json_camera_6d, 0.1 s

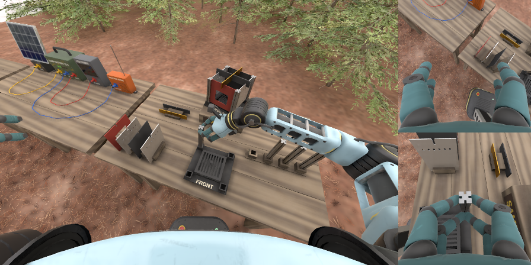R 24 -4 547, -61 24 75, 38 -75 55, 13, tips 18 -14 130, 19 15 131, -19 5 130, -19 -5 130. L -438 9 260, -14 2 99, 95 -28 14, 112, tips 19 66 131, 19 -66 131, -19 -66 131, -19 66 131. Base. Camera 596, 0 -60 -80
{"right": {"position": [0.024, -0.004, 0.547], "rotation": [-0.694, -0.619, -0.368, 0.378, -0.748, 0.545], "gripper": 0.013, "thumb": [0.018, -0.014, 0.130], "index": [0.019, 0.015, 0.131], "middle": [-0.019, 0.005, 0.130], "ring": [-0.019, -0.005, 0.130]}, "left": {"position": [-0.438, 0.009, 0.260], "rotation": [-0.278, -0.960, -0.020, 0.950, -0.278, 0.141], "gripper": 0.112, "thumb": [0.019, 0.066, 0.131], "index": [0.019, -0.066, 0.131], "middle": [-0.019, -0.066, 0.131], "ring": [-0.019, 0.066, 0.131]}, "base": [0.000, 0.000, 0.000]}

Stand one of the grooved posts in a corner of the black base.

{"right": {"position": [0.024, 0.000, 0.553], "rotation": [-0.693, -0.619, -0.370, 0.378, -0.749, 0.545], "gripper": 0.000, "thumb": [0.018, 0.010, 0.117], "index": [0.018, -0.024, 0.104], "middle": [-0.019, -0.029, 0.102], "ring": [-0.019, 0.029, 0.102]}, "left": {"position": [-0.439, 0.009, 0.260], "rotation": [-0.278, -0.960, -0.021, 0.950, -0.278, 0.141], "gripper": 0.112, "thumb": [0.019, 0.066, 0.131], "index": [0.019, -0.066, 0.131], "middle": [-0.019, -0.066, 0.131], "ring": [-0.019, 0.066, 0.131]}, "base": [0.000, 0.000, 0.000]}
